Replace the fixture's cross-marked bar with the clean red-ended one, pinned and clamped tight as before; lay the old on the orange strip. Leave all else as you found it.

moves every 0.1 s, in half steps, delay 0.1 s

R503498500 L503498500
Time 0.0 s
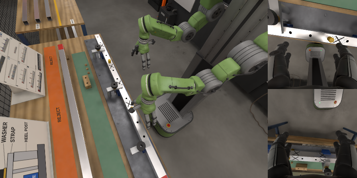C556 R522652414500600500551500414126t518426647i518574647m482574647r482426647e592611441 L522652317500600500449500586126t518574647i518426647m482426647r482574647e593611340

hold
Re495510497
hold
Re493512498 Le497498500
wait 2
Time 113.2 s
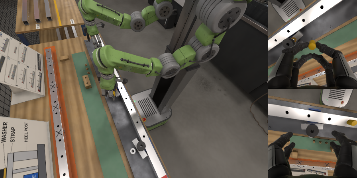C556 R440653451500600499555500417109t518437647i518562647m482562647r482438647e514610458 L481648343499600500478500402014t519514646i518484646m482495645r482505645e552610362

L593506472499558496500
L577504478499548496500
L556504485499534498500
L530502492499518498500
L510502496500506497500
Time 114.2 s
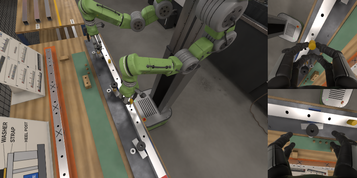C556 R440653451500600500555500417109t518437647i518562647m482562647r482438647e514610458 L503649336500600500434500425014t519514646i518484646m482495645r482505645e571606367

hold
hold
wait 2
L501500502
L501502502
hold
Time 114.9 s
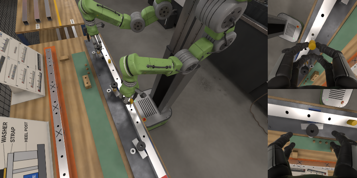C556 R440653451500600500555500417109t518437647i518562647m482562647r482438647e514611458 L503649336500600500434500425014t519514646i518484646m482495645r482505645e571606367

hold
hold
L503500497
L505502496
L508506493
L508506493
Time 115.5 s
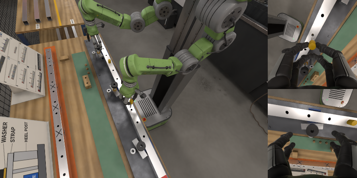C556 R440653451500600500555500417109t518437647i518562647m482562647r482438647e514611458 L504650335500600500434500425014t519514646i518484646m482495645r482505645e571607367

L508506493
L508506493
L508508493
L506508498
L504508499501500502500
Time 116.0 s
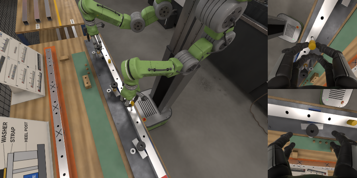C556 R440653451500600500555500417109t518437647i518562647m482562647r482438647e514611458 L505652333500600500434500425014t519514646i518484646m482495645r482505645e572608367

L503510500
L503510500500500500500
L500510500
L500510500
L503510500
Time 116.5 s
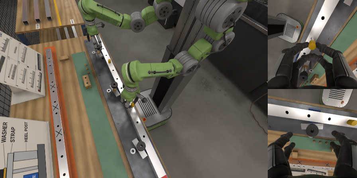C556 R440653451500600500555500417109t518437647i518562647m482562647r482438647e514611458 L505655333500600500434500425014t519514646i518484646m482495645r482505645e572609367

L503510500
L503510500
L503510500
L501510502
L501510502
